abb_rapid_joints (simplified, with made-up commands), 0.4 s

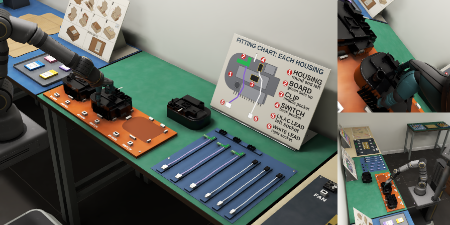R joints 31 4 -1 129 57 27 -87, 424 -137 68, 2 -1 -100, 99 12 2, 50, tips 13 -3 104, 12 80 105, 5 37 53. Torso joints 461. Base. Camera -543 -1501 1079, 58 61 -55, 72 -69 -1
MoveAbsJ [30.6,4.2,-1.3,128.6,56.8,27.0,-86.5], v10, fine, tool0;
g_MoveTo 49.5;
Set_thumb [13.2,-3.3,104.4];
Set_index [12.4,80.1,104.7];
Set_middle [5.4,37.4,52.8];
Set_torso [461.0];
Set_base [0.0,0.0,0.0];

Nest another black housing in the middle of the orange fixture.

MoveAbsJ [30.5,4.5,-1.4,128.4,56.3,27.0,-86.1], v10, fine, tool0;
g_MoveTo 51.3;
Set_thumb [13.2,-4.9,104.3];
Set_index [12.5,81.8,104.7];
Set_middle [5.4,37.4,52.7];
